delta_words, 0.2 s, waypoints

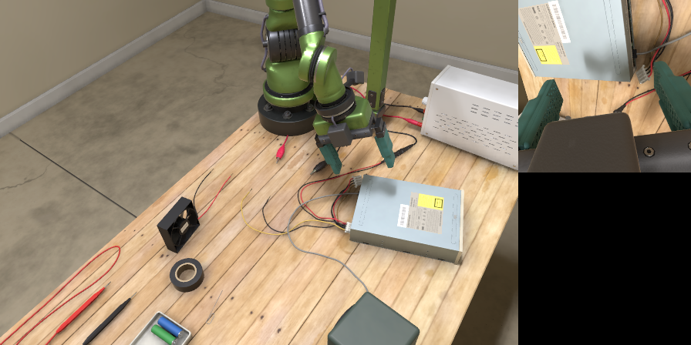R 134 564 567, 36 92 -13, -87 38 31, 94. Camera 1444, -8 71 70, 99 11 0

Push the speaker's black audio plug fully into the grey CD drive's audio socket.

R left 1 up 3 tipaway 0
